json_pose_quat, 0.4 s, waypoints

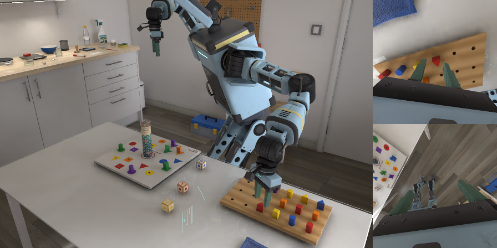R 361 -237 425, 0 0 -100, 0 -100 0, 110. L 152 739 78, 1 -2 -100, 17 -98 2, 42. Base. Camera 615 1527 778, -21 -88 -42, -97 24 -1
{"right": {"position": [0.361, -0.237, 0.425], "rotation": [0.001, -1.000, 0.000, -0.001], "gripper": 0.110}, "left": {"position": [0.152, 0.739, 0.078], "rotation": [0.009, 0.996, 0.087, 0.006], "gripper": 0.042}, "base": [0.000, 0.000, 0.000]}

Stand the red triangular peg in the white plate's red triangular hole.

{"left": {"position": [0.149, 0.736, 0.043], "rotation": [0.006, 0.997, 0.076, 0.009]}}
